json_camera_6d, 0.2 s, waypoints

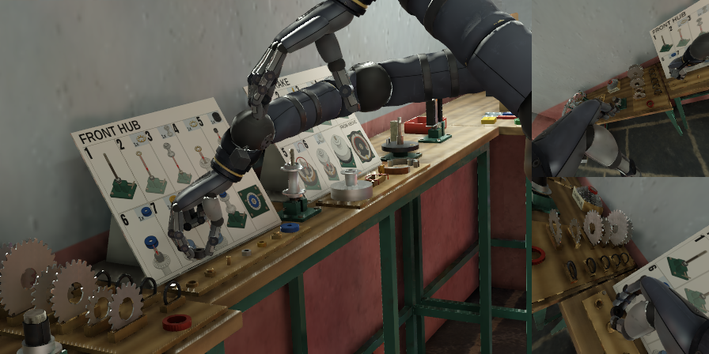R -114 122 1504, 6 97 22, -100 6 2, 16, tips 15 31 124, 23 60 125, 6 62 125, -10 41 57, -22 42 52. L 52 -92 1141, 7 97 22, 99 -4 -14, 96, tips 15 12 123, 21 -106 124, 4 -106 125, -13 -107 122, -28 -104 102. Base. Camera 1353, -7 -97 -22
{"right": {"position": [-0.114, 0.122, 1.504], "rotation": [-0.008, 0.225, -0.974, -0.998, 0.061, 0.022], "gripper": 0.016, "thumb": [0.015, 0.031, 0.124], "index": [0.023, 0.060, 0.125], "middle": [0.006, 0.062, 0.125], "ring": [-0.010, 0.041, 0.057], "little": [-0.022, 0.042, 0.052]}, "left": {"position": [0.052, -0.092, 1.141], "rotation": [0.126, -0.228, 0.965, 0.990, -0.039, -0.138], "gripper": 0.096, "thumb": [0.015, 0.012, 0.123], "index": [0.021, -0.106, 0.124], "middle": [0.004, -0.106, 0.125], "ring": [-0.013, -0.107, 0.122], "little": [-0.028, -0.104, 0.102]}, "base": [0.000, 0.000, 0.000]}

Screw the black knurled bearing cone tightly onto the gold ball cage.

{"right": {"position": [-0.095, 0.095, 1.545], "rotation": [0.001, 0.225, -0.974, -0.998, 0.064, 0.013], "gripper": 0.001, "thumb": [0.016, 0.044, 0.120], "index": [0.022, 0.053, 0.123], "middle": [0.006, 0.056, 0.123], "ring": [-0.011, 0.042, 0.056], "little": [-0.022, 0.042, 0.051]}, "left": {"position": [0.052, -0.093, 1.141], "rotation": [0.125, -0.227, 0.966, 0.990, -0.039, -0.138], "gripper": 0.096, "thumb": [0.015, 0.012, 0.123], "index": [0.021, -0.106, 0.124], "middle": [0.004, -0.106, 0.125], "ring": [-0.013, -0.107, 0.122], "little": [-0.028, -0.104, 0.102]}, "base": [0.000, 0.000, 0.000]}
